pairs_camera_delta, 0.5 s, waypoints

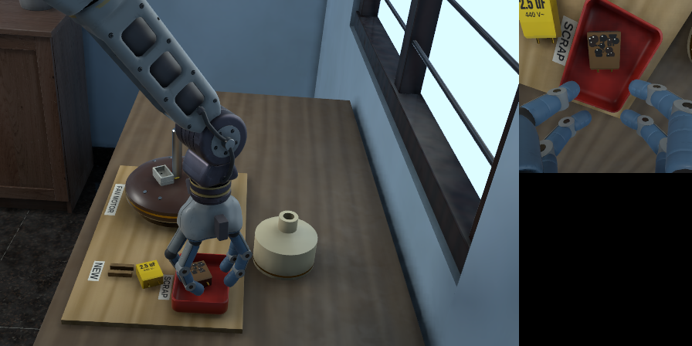R -78 162 934, -5 87 48, 90 -17 40, 52, tips 19 -35 146, 18 33 146, -18 25 145, -18 -25 145. Camera 1523, 7 -85 -53

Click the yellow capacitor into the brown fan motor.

position x=-64 y=-37 z=+11 rotation rx=-21.1 ry=+3.8 rz=-9.0 grip=-6 thumb thumb_x=+0 thumb_y=+3 thumb_z=+1 index index_x=+0 index_y=-2 index_z=+0 middle middle_x=+0 middle_y=+6 middle_z=+1 ring ring_x=+0 ring_y=-6 ring_z=+1
